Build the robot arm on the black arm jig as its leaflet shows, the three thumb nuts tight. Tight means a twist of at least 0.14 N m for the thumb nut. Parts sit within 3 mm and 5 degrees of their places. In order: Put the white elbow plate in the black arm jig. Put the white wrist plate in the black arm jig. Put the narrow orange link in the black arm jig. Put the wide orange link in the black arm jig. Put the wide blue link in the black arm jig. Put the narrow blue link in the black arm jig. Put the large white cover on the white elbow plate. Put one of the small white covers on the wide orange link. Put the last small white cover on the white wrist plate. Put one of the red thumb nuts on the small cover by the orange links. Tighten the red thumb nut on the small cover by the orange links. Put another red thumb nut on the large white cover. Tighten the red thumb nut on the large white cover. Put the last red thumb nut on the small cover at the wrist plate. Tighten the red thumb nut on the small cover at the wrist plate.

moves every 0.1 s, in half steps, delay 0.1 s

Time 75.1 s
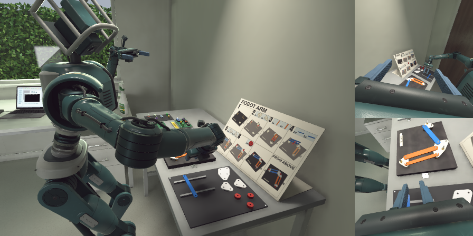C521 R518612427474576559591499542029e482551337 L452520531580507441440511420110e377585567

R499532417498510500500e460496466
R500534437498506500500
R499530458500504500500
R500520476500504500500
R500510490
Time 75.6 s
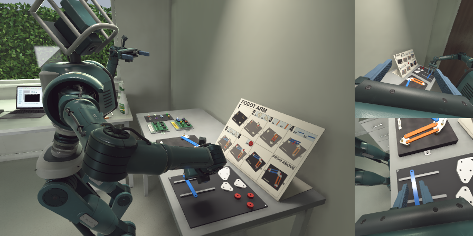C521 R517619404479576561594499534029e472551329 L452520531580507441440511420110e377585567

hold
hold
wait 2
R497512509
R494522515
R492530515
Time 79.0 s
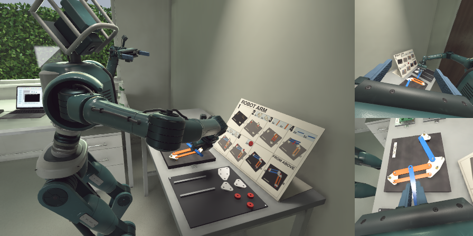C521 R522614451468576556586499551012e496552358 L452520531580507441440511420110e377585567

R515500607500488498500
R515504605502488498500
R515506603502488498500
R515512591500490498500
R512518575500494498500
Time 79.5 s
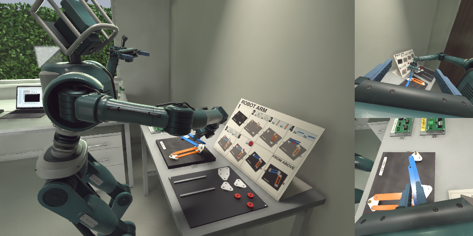C521 R526614478462576552580498560012e503556387 L452520531580507441440511420110e377585567

R509518555500496500500
R506514538500496500500
R503508518
hold
hold
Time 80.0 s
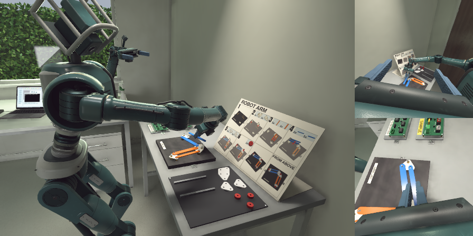C521 R527618489460577551578498563012e502560405 L452520531580507441440511420110e377585567

hold
hold
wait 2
R495502507
R492506513
R488510516
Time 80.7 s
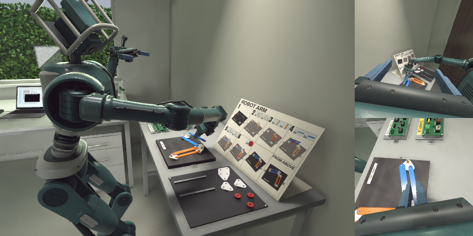C521 R527618490461577551578498563012e502560404 L452520531580507441440511420110e377585567

R490510512
R493510507
R498512502
R500514500
R500514500
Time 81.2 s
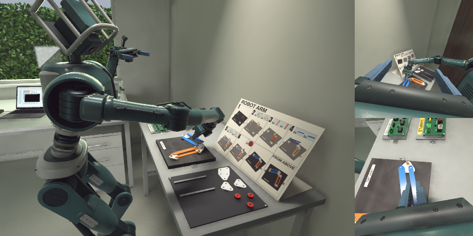C521 R525621492460577551578498563012e501561406 L452520531580507441440511420110e377585567

R500512500
R500512500
R500512500
R500512500
hold
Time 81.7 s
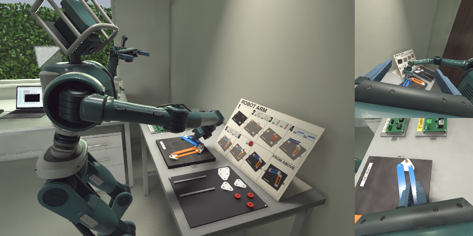C521 R525624492461577551578498563012e501563407 L452520531580507441440511420110e377585567

hold
hold
R500504500498500500514
R500504500498500500504
hold
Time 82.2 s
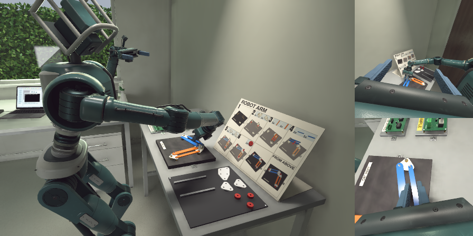C521 R525625492460576551578499563018e501564408 L452520531580507441440511420110e377585567

hold
R500490498
R501474496
R508458485502506500500e513468466
R517446467502516500500
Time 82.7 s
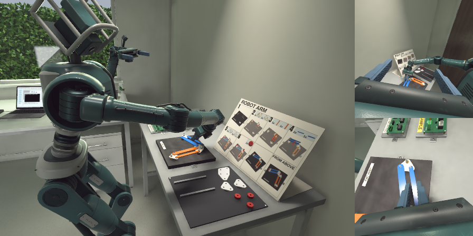C521 R525622491460576551578499563016e501563407 L452520531580507441440511420110e377585567

R525448443500526500500
R530460424500532502500
R536478411502534502540
R539490403502534502540
R540498398502534502540
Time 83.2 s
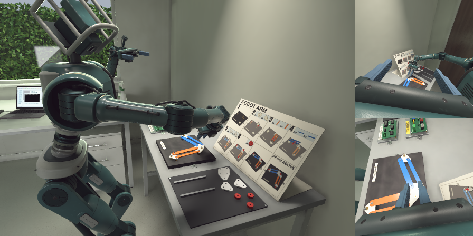C521 R533612474475576560591498541026e503554384 L452520531580507441440511420110e377585567

R540500396502534502533
R542500396500534502500
R542500396500534502500e472488424
R542504398502534502500e466488426
R541510400502534500500
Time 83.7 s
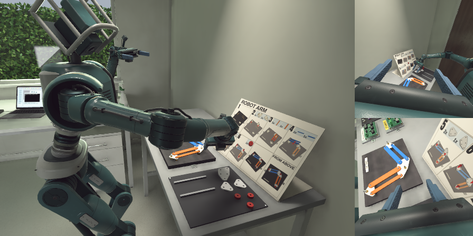C521 R543611449491575566599499513063e497552360 L452520531580507441440511420110e377585567

R536522409500532500500
R530532424500528502500
R521536444500522502500
R516530461500516500500
R509522478500510500500
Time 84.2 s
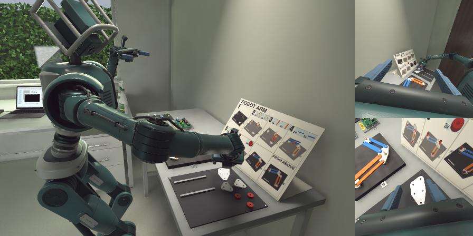C521 R552618426510574567599500485063e490553347 L452519531580507441440511420110e377585567

R505510491
hold
hold
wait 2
R500510510500500498500
R501522516
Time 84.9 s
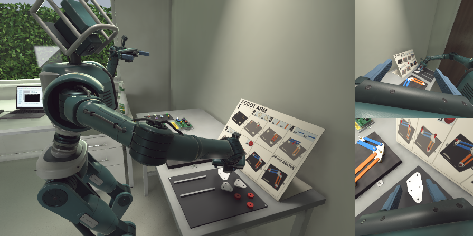C521 R553620425512574566598501482063e489554346 L452520531580507441440511420110e377585567

R501528518
R502526514
R501526508
R500522502
R500514500
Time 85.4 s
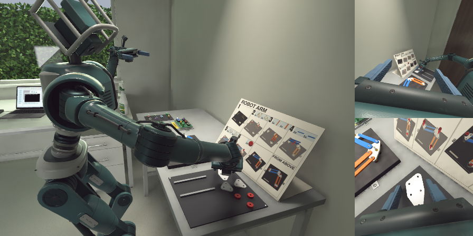C521 R554626428512574566598500482063e491558350 L452520531580507441440511420110e377585567

hold
hold
R500500500500500500460
R500500500500500500460
R500500500500500500460
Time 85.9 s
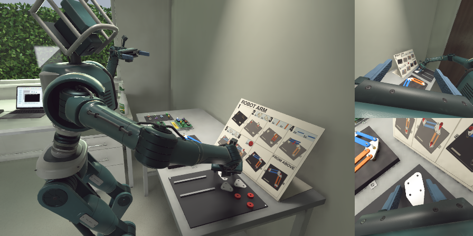C521 R554628428512574567598500482059e491559350 L452520531580507441440511420110e377585567

R500500500500500500460
R500500500500500500490
R500500500500500500490
R500500500500500500490
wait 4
R500482500
R498464502
R494444513
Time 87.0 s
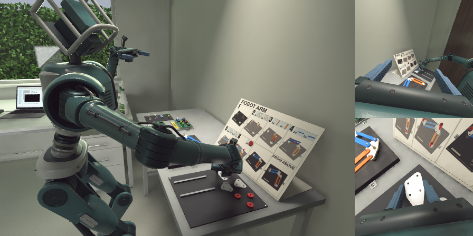C521 R554628428512574567598500482046e491558350 L452520531580507441440511420110e377585567

R484436527
R472438551e504458501
R459454573e510458513
R451474589
R448490593
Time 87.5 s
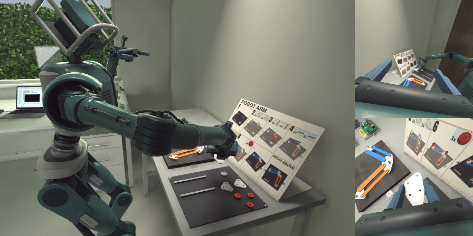C521 R549613436512574567598500482046e492549350 L452519531580507441440511420110e377585567

R446500596
R448504591
R454508580
R462514567500500498500e521476555
R473518549e516478546
